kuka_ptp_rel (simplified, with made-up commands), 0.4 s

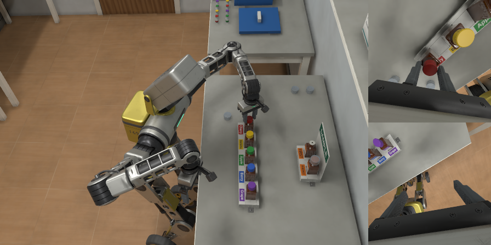R joints 1 122 35 117 -44 101 -138, 280 -290 326, 0 0 -100, 0 -100 0, 110. L joints 85 67 -79 127 -87 96 -162, 346 251 114, 0 0 -100, -67 -74 0, 39. Torso joints 392. Base. Camera 588 -893 1469, -30 58 -76, 92 37 -8

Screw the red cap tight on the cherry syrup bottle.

R: PTP_REL {A1 0.05, A2 -0.07, A3 -0.03, A4 0.08, A5 -0.03, A6 -0.01, A7 0.03}
L: PTP_REL {A1 2.13, A2 0.11, A3 -2.48, A4 -0.02, A5 0.37, A6 -0.88, A7 4.41}
L: GRIP(45.9)
